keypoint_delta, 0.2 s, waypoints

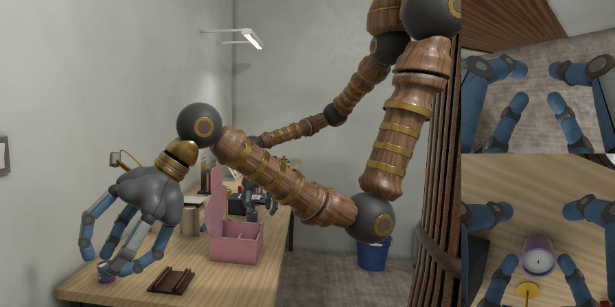R 131 459 1493, 14 99 1, -62 10 -78, 90, tips 0 -55 179, 54 0 179, 0 54 179, -54 0 179. L -211 273 596, -56 82 -16, -34 -5 94, 44, tips 0 32 179, 32 0 179, 0 -32 179, -32 0 179. Base. Camera 514, 0 14 99, 100 0 0

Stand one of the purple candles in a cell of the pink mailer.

R500500500493501492507499508t500504500i497500500m500497500r503500500 L500500500500500500500500500t500500500i500500500m500500500r501500500 B500500500
